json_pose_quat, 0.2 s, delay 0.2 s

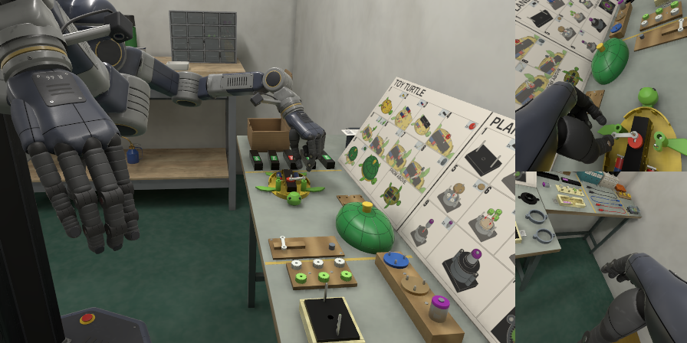R 494 -316 245, 0 0 -100, 89 -45 0, 96, tips 15 -12 123, 21 106 124, 4 106 125, -13 107 122, -28 104 102. L 584 326 68, 8 -11 -99, -86 50 -13, 7, tips 15 -31 124, 15 -63 125, 7 -43 74, -10 -41 65, -22 -40 59. Camera 755 -599 436, -28 88 -38, 95 32 3
{"right": {"position": [0.494, -0.316, 0.245], "rotation": [0.001, 0.852, 0.523, -0.001], "gripper": 0.096, "thumb": [0.015, -0.012, 0.123], "index": [0.021, 0.106, 0.124], "middle": [0.004, 0.106, 0.125], "ring": [-0.013, 0.107, 0.122], "little": [-0.028, 0.104, 0.102]}, "left": {"position": [0.584, 0.326, 0.068], "rotation": [0.006, -0.494, 0.867, -0.070], "gripper": 0.007, "thumb": [0.015, -0.031, 0.124], "index": [0.015, -0.063, 0.125], "middle": [0.007, -0.043, 0.074], "ring": [-0.010, -0.041, 0.065], "little": [-0.022, -0.040, 0.059]}}

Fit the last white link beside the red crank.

{"left": {"position": [0.584, 0.320, 0.073], "rotation": [0.007, -0.503, 0.861, -0.068], "gripper": 0.013, "thumb": [0.015, -0.026, 0.124], "index": [0.015, -0.067, 0.125], "middle": [0.006, -0.044, 0.074], "ring": [-0.010, -0.040, 0.066], "little": [-0.021, -0.039, 0.060]}}
